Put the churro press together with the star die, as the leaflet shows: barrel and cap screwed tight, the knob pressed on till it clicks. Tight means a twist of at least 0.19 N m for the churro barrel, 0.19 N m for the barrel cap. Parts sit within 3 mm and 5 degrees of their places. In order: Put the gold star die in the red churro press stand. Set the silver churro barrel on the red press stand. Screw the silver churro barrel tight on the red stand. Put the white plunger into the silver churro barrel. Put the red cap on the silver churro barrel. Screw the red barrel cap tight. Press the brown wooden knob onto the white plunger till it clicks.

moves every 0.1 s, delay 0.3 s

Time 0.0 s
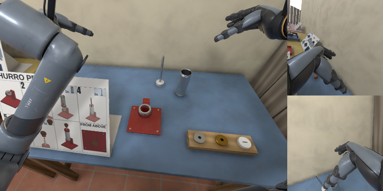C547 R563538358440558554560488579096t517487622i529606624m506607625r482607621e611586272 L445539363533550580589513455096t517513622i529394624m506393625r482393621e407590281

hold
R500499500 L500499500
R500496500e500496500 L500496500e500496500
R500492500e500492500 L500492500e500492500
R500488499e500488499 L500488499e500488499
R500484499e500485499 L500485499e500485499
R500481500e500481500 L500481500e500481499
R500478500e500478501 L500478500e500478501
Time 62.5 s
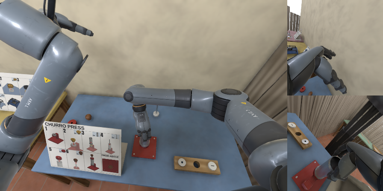C547 R501655332500600500518500402050t517508624i526575625m506575625r487540566e565579315 L445539363533551580589513455096t517513622i529394624m506393625r482393621e407590281

Rt500510499i500496499m500496498
Rt501522498i499491498m500492497r500500497
R500500501500501500500t502532494i499486496m500487495
R499500500500517500500t502530495r500500497
R498500499500538500500t503531494i499484496m500484495r500500497
R498500499500549500500
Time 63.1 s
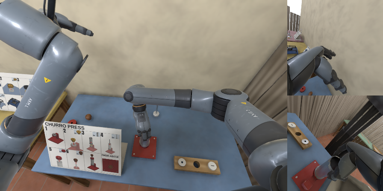C547 R501655332500600500518500402045t516511624i526572625m506572624r487540565e565579315 L445539363533551580589513455096t517513622i529394623m506393625r482393621e407590281

R498501499500551500500r500500497e540502483
R498501500501552500500
R498501501501552500500r500501497
R498501501500552500500
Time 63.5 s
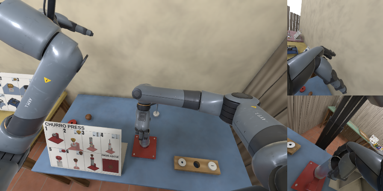C547 R500655331500600500463500407044t516511624i526572624m506571624r487540561e578581310 L445539363533551580588513455096t517513622i529394624m506393625r482393621e407590281

R499501502500552500500
R500501502501550500500r500501498
R500501502501548501500
R499501501501548501500
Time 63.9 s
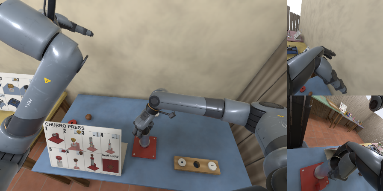C546 R499655332501600500408501460043t516511624i526571624m506571624r487541558e594582300 L445539363533550580588513455096t517513622i529394624m506393625r482393621e407590281

R499501501501548500500
R499501501501550499500
R500502501501551499500
R500502501501552499500
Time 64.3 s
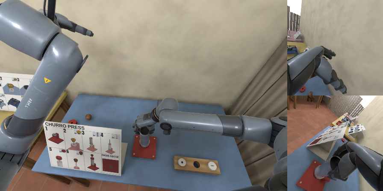C547 R499655333500600499405500530043t516511624i526571624m506571624r486542556e601590286 L445539363533551580588513455096t517513622i529394623m506393625r482393621e407590281

R500502501501552499500
R501501501501546499500
R500501500501535499500t505531494m500486496r500501500
R500502500500527498500
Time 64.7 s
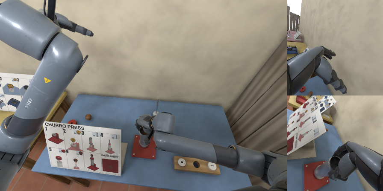C547 R499655334499600499451500587043t515511624i526571624m506571624r486542556e590610269 L445539363533551580589513455096t517513622i529394624m506393625r482393621e407590281

R500501500500524499500
R501501500500524499500t508531494m500485495
R501502500500524499500
R500501500500519498500
